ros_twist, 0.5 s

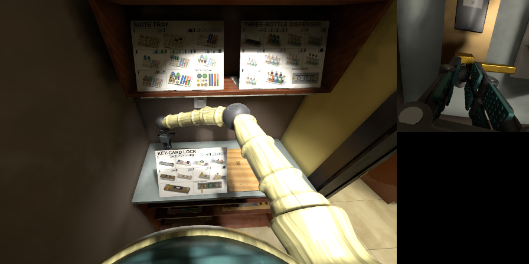R 821 193 107, 1 0 -100, -99 14 -1, 18. Base. Camera 135 -4 842, 76 -3 -65, -5 -100 0

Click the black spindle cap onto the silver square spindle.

twist: {linear: {x: 0.000, y: -0.013, z: -0.002}, angular: {x: 0.00, y: 0.00, z: 0.00}}
gripper: {position: 0.010}
cmd_vel: {linear: {x: 0.000, y: 0.000}, angular: {z: 0.000}}
